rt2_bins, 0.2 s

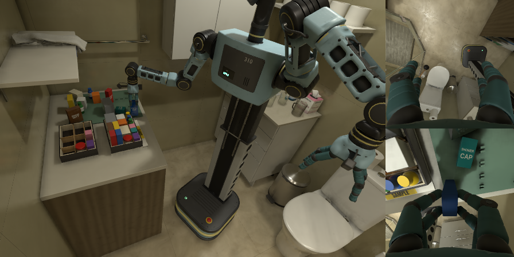R 268 -577 114, 1 -1 -100, -54 -84 0, 23, tips 19 -20 131, 19 20 131, -19 20 131, -19 -20 131. L 326 465 459, 0 0 -100, 0 -100 0, 112, tips 19 66 131, 19 -66 131, -19 -66 131, -19 66 131. Base. Camera 866 395 863, -61 -47 -64, -69 71 13

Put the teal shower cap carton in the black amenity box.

0 128 128 127 128 128 128 235 128 128 128 128 128 128 128 128 128 128 128 128 128 128 128 128 128 128 0 128 128 128 128 128 128 128 128 128 128 128 128 128 128 128
